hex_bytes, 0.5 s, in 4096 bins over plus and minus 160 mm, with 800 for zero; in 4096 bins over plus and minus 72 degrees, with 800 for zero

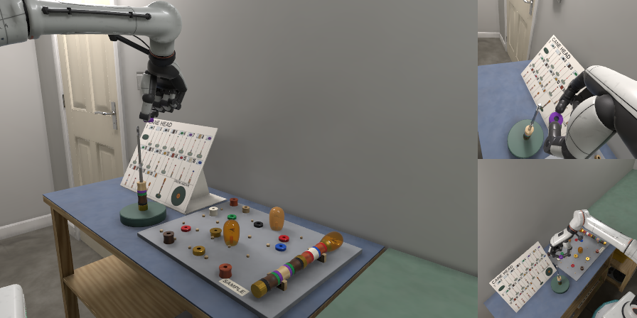R -254 122 947, -25 97 0, 5 1 100, 10, tips 25 43 155, 26 85 157, 9 64 89, -14 61 79, -31 59 72. Base. Camera 429, 0 24 97, 100 0 0

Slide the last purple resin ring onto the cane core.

8AE9378548038027F7FFF800800800800800800800800800800800800800800800800800800
